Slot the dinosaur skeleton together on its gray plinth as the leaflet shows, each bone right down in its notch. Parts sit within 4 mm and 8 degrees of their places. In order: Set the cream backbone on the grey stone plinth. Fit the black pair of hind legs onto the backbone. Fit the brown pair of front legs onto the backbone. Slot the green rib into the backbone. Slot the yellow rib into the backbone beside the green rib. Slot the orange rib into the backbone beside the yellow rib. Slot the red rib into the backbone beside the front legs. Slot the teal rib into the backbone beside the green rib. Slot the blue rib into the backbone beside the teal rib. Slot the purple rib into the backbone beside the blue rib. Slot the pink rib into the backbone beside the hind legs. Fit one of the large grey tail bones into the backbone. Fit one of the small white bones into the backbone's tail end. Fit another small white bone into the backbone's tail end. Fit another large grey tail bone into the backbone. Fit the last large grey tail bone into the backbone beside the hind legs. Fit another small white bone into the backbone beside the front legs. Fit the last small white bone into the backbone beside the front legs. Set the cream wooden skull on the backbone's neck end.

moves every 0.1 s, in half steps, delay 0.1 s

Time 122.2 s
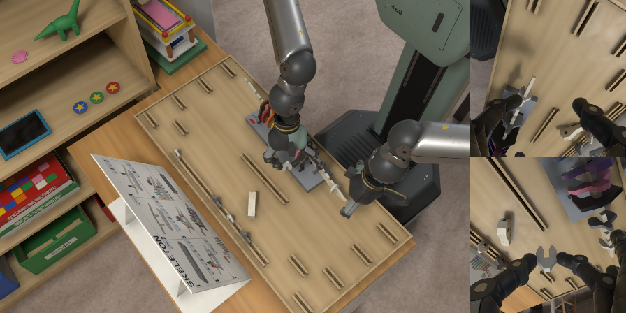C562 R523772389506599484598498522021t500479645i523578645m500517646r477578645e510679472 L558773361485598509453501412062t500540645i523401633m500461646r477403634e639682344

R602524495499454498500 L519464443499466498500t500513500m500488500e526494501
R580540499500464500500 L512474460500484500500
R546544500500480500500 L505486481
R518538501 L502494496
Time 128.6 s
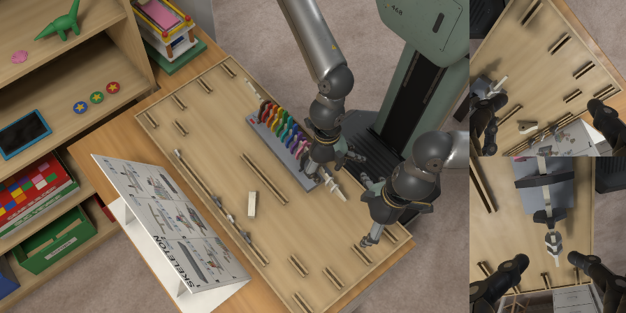C562 R543778386510598485588498547048t500467645i523598633m500533646r477596635e515683464 L563764347483598504479501402093t500556645i523398629m500446647r477398629e647681344

R392462494497562500500m500506500r500507494 L498498504
R387492494497564500500
R388508492497564500500i500501499r500503497
R395522495496564501500
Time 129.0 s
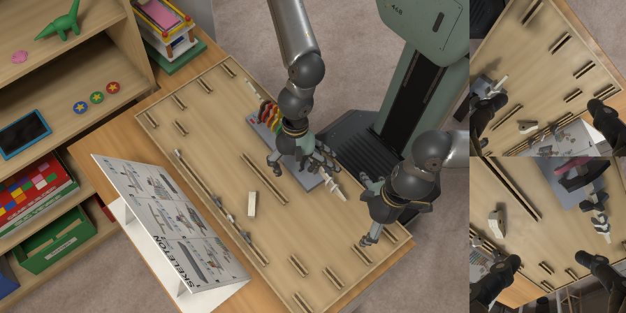C562 R520772384503598480600497503063t500459645i523602630m500540646r477602629e511681471 L562764347483598504479501402093t500556645i523398629m500446647r477398629e647681344

R400528494494564502500
R398536495497564502500
R394542493497564502500
R397550494495562504500 L501498502
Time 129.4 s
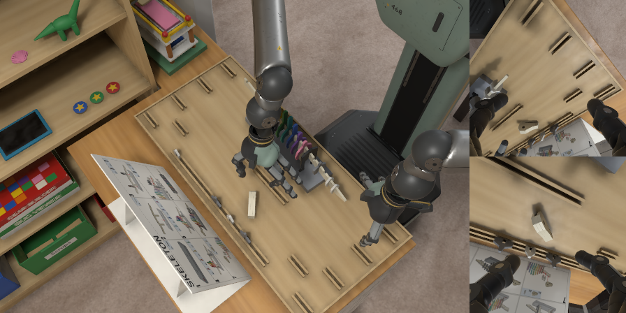C562 R497779382492597479590498456064t500458645i523602629m500540646r477603629e508689470 L562764347483598504479500402093t500556645i523398629m500446647r477398629e647681344

R400556494495558504500
R415552495498546504500
R434548496498534504500
R460538498497518502500
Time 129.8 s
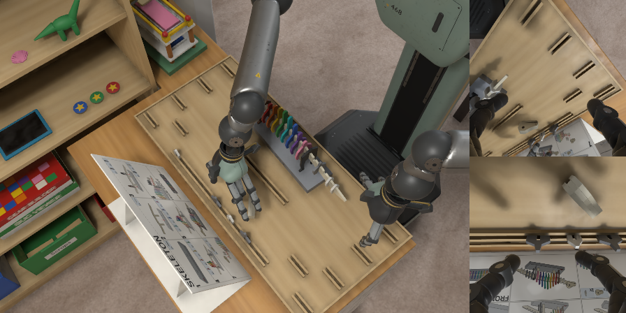C562 R476791380483597482566498425064t500458645i523602629m500540646r477603629e511701462 L562764347483598504479500402093t500556645i523398629m500446647r477398629e647681344

R478530501
R491514502
hold
hold
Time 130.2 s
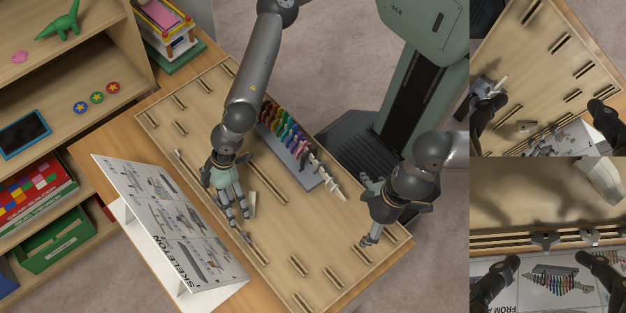C562 R471796379481597482562497421064t500458645i523602629m500540646r477603629e514707458 L562764347483598504479501402093t500556645i523398629m500446647r477398629e647681344

hold
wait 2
R502498506
hold
hold
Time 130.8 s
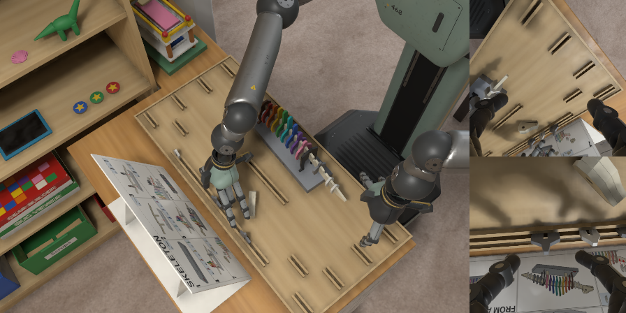C562 R472796379481597482562498421064t500458645i523602629m500540646r477603629e514707459 L562764347483598504479501402093t500556645i523398629m500446647r477398629e647681344

R502500506t500501500
R502510506502500499500t500504500m500496500
R501522504502502499500t500505500m500495500
R502530503t500505500
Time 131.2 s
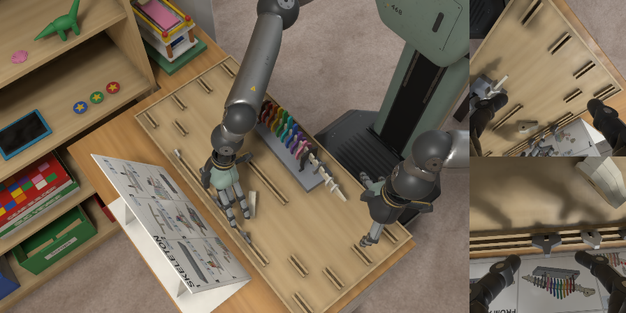C562 R472798379481597483562498421061t500460645i523602629m500539646r477603629e515708458 L562764347483598504479501402093t500556645i523398629m500446647r477398629e647681344

R502532503t500505500m500495500
R501524504t500505500m500495500
R502516506t500505500
R502506506t500505500m500495500
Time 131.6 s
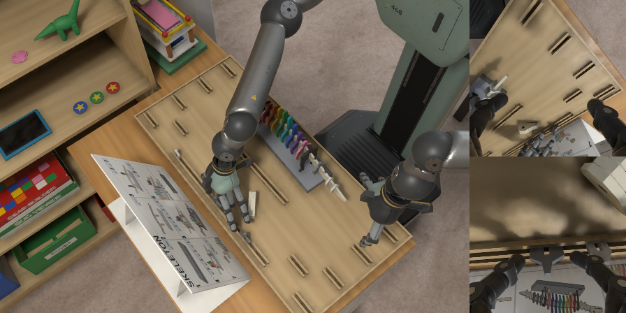C562 R472804379481597483561498421050t500465645i523602629m500533646r477603629e517713456 L562764347483598504479501402093t500556645i523398629m500446647r477398629e647681344

Rt500505500m500496500
Rt500505500m500496500
Rt500505500m500496500
Rt500505500m500496500
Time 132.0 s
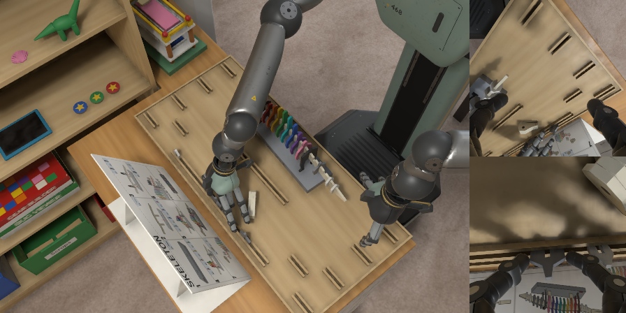C562 R472805379481597483561498421041t500470645i523602629m500529646r477603629e517713456 L562764347483598504479501402093t500556645i523398629m500446647r477398629e647681344

R502494503t500501500m500499500
R506472505t500505499i500498502m500492498r500498502
R516448508500496500500t500509497i500495504m500484495r500494505
R543428513500478500500t500513496i500494505m500480494
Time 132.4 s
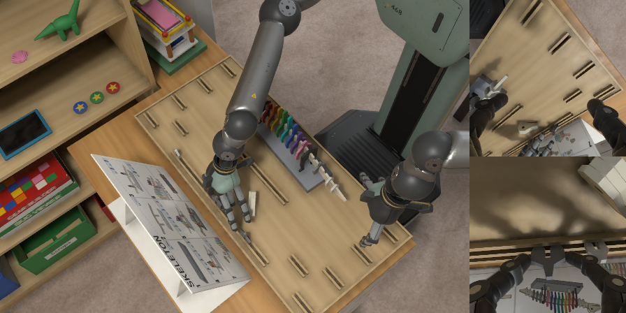C562 R472801379481597483561498421038t500471645i523602630m500527646r477602629e516712457 L562764347483598504479501402093t500556645i523398629m500446647r477398629e647681344

R571418516500458500500i500494505r500494505
R587416519500444500500t500513496i500494505m500481494r500494505
R596428520502438499500i500493505r500494505
R599440520502436499500i500493505r500493505
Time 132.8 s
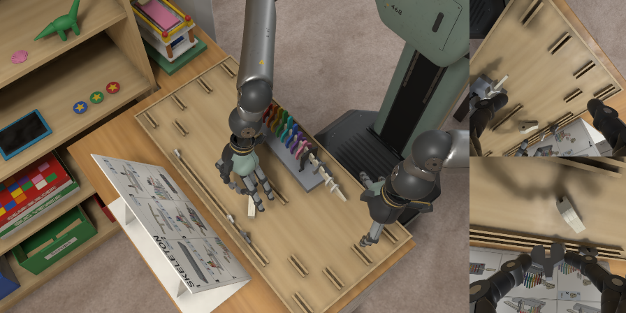C562 R488784382487597478583499445037t500472644i523595636m500527646r477595635e507697468 L562764347483598504479501402093t500556645i523398629m500446647r477398629e647681344

R602446518502434499500i500493504r500493504
R599452517502436499500i500493504
R599458517500436497500i500493504r500495503e504462515
R605464518499434498500i500493504r500493504
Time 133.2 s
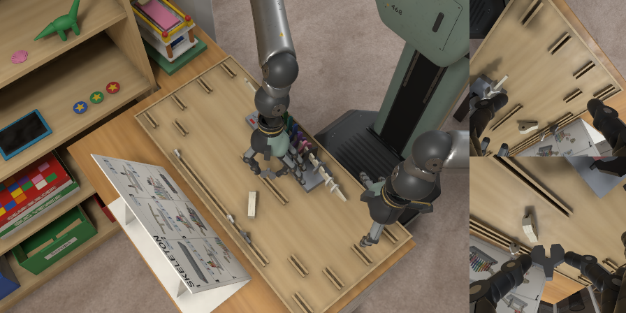C562 R509773386499597474599499490036t500472644i523586641m500527646r477587640e504688476 L562764347483598504479501402093t500556645i523398629m500446647r477398629e647681344

R609472520500434500500i500493503r500493504
R611490520502438499500
R612508518500442497500
R589534515500450497500
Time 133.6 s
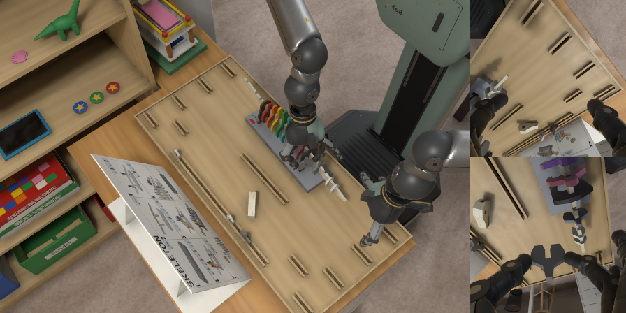C562 R533769390511597477593499537036t500472644i523578645m500527646r477581644e506681477 L562764347483598504479501402093t500556645i523398629m500446647r477398629e647681344

R556552510500464500500
R528552506500482500500
R509540505
R502520503
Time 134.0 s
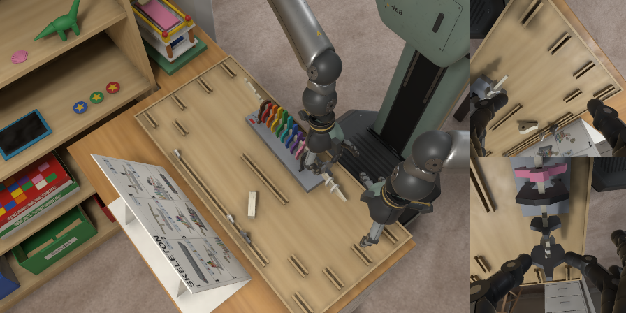C562 R544779391516597480582498557036t500472644i523578645m500527646r477580644e507686472 L562764347483598504479501402093t500556645i523398629m500446647r477398629e647681344

R501504504
hold
hold
hold
hold
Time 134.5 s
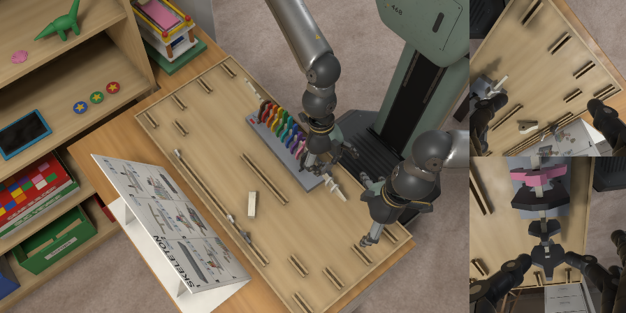C562 R544781392516597480582498557036t500472644i523578645m500527646r477580644e507687472 L562764347483598504479501402093t500556645i523398629m500446647r477398629e647681344

R498500501
Re503496498
R501498502
hold
hold
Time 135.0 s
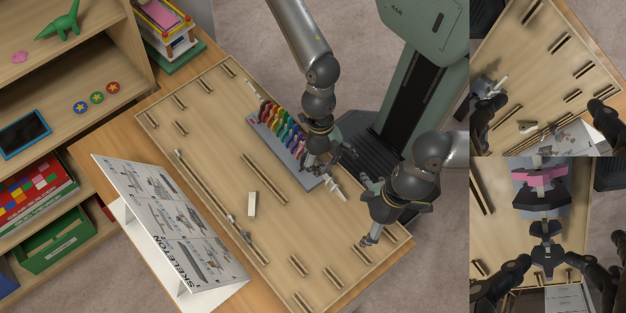C562 R544781391516597480582498557036t500472644i523578645m500527646r477580644e507687472 L562764347483598504479501402093t500556645i523398629m500446647r477398629e647681344

hold
R498500501
R500504500504498502500
R502508499
R503508500
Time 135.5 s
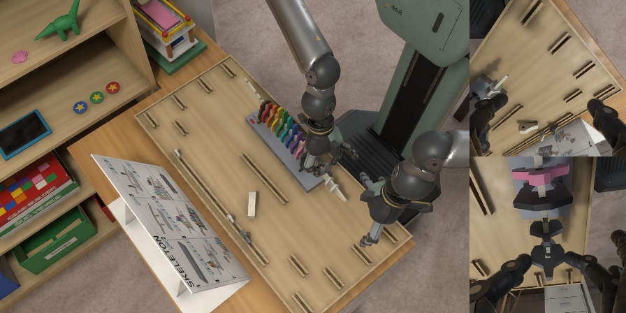C562 R544782391516597481582498557036t500472644i523578645m500527646r477580644e508687471 L562764347483598504479501402093t500556645i523398629m500446647r477398629e647681344

R500508503501500502500
R500508503
R501508504
R501510504
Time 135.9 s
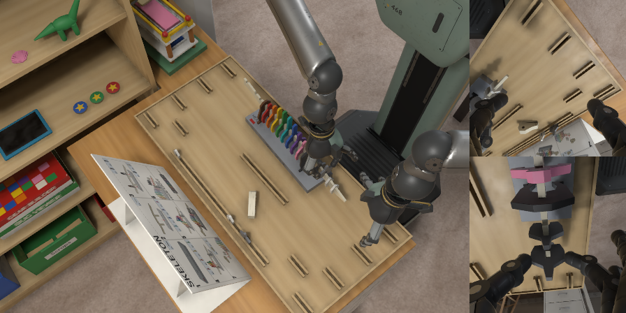C562 R544784391515597483582498557036t500472644i523578645m500527646r477580644e509688469 L562764347483598504479501402093t500556645i523398629m500446647r477398629e647681344

R500510503
R500510503
R500508503
R501508502
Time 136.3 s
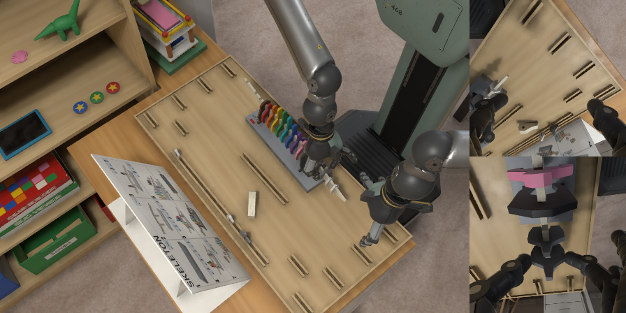C562 R544786391515597483582498557036t500472644i523578645m500527646r477580644e509689469 L562764347483598504479501402093t500556645i523398629m500446647r477398629e647681344

R501508502
R501508504
R501510504
R501510504
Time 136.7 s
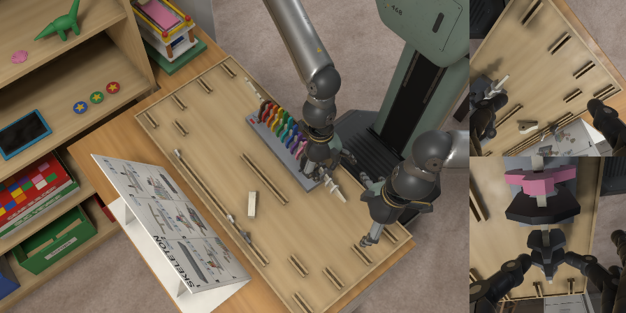C562 R544788391515597483582498557036t500473644i523578645m500527646r477580644e509690468 L562764347483598504479501402093t500556645i523398629m500446647r477398629e647681344

R500506503
hold
hold
hold
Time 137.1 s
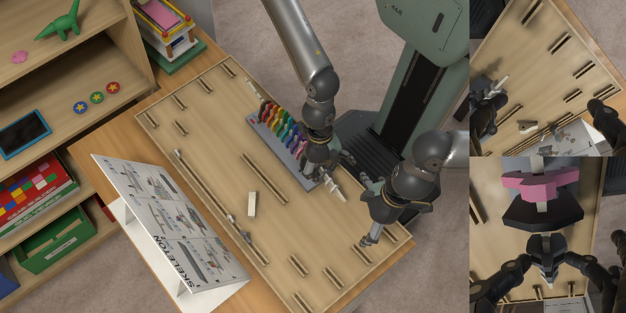C562 R544790391515597483582498557036t500473644i523578645m500527646r477580644e508691468 L562764347483598504479501402093t500556645i523398629m500446647r477398629e647681344

Rt500506499m500490498 Lt500495500m500504500
R500498503503500500500t500500501m500499500 Lt500491500m500507500
Rt500499500m500501500 Lt500488500m500510500
R501500502 L497500502t500490500m500511500
Rt500499499m500501500 L474506505499496498500m500505500
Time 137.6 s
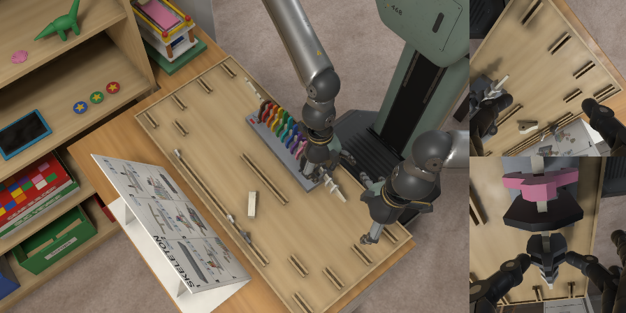C562 R544790391515598484582497557040t500471645i523578645m500528646r477580644e509691468 L562764347483598504479501402078t500548645i523398629m500453646r477398629e647681344

R500494503t500498500i500502499r500501499 L446516509499492498500t500495500m500505500
R498470504497500500500t500494500i500503499m500505500r500503499 L413528511500478500500t500504500m500504500
R492442506497504500500t500491500i500513493m500509500r500512493 L390536511501464502500t500499500i500504503m500512499r500502502
R467420513499516498500t500488500i500517490m500512500r500514492 L380542514500454500500t500502500i500500499m500501500r500500499
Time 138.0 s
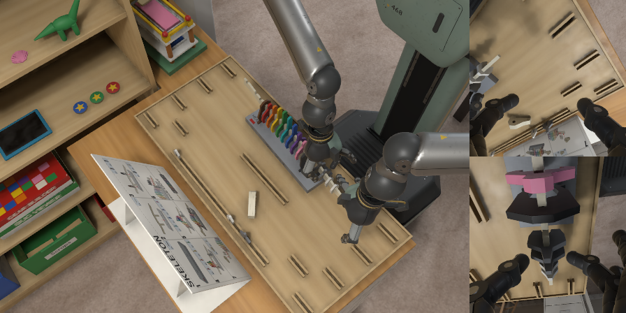C562 R544786391515597483582498557045t500468645i523580644m500531646r477582643e509690469 L548769348483599502491501400068t500545645i523398629m500459646r477398629e635681345

R437414520500532500500t500487500i500516490m500512500r500515490e485454547 L377544514498450501500t500497500i500499499e370526537
R408434531500542500500i500513491e479466554 L377544514500448503500t500497500e373532547
R386460535503548500500i500508494r500506495e474486555 L377546514500446503500r500496496
R371486539503554500500r500504497e473504551 L379550513500448503500r500496496
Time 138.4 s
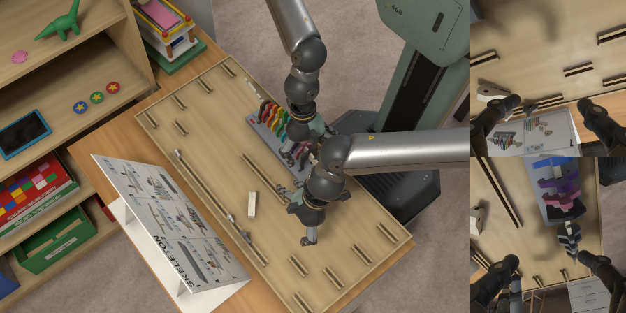C562 R528771395510597480594498535070t500456645i523599632m500543646r477597634e505681479 L521779349484599497528502404066t500544645i523397629m500460646r477401633e608687352

R371504539503556500500i500502498r500504496e474514545 L383552512498452501500r500496496
R371516539503558500500e477522535 L399548510498460501500
R374522539503560500500r500503497e481524527 L420542508500472503500e408562606
R378528538503560500500i500502498e485528519 L451534505500486503500
